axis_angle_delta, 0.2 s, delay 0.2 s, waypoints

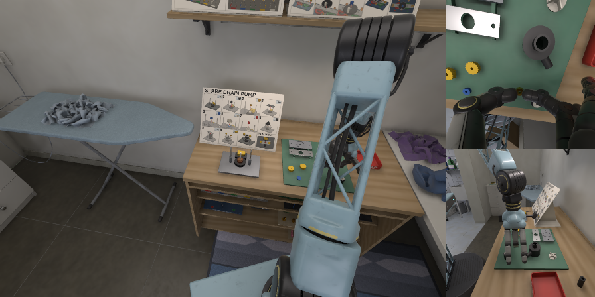R 522 -464 864, 0 1 -100, -29 -96 -1, 7, tips 0 -18 158, 30 118 162, 0 12 160, -30 117 163. Camera 18 184 1639, 68 -17 -71, -24 -97 0

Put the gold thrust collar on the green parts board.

position: 1.0 -2.5 -3.7; rotation: -0.02 -0.01 -1.00 11.4; gripper: 0.3; thumb: 0.0 0.2 -0.1; index: 0.0 0.0 0.0; middle: 0.0 -0.2 -0.1; ring: 0.0 0.0 0.0
